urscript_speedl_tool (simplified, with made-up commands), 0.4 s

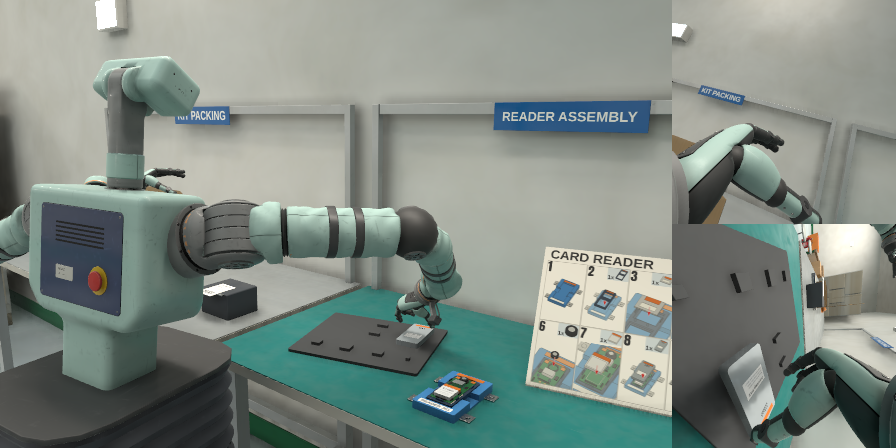R 192 514 1317, 30 81 51, -86 1 51, 49, tips 13 -2 104, 13 81 106, 5 37 62. L -430 192 1521, 97 23 11, 0 44 -90, 81, tips 13 10 103, 18 -89 104, 3 -89 105. Base. Camera 566, 0 20 98, 100 1 0

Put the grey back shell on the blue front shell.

right: speedl(in_tool([0.002, 0.002, 0.006, 0.00, 0.00, 0.00]), a=5)
right: rq_move(102)
right: set_thumb([0.000, 0.000, 0.000])
right: set_index([0.000, 0.000, 0.000])
right: set_middle([0.000, 0.000, 0.000])
left: speedl(in_tool([0.001, 0.001, -0.001, 0.00, 0.00, 0.00]), a=5)
left: rq_move(0)
left: set_thumb([0.000, 0.000, 0.000])
left: set_index([0.000, 0.000, 0.000])
left: set_middle([0.000, 0.000, 0.000])
set_base([0.000, 0.000, 0.000])
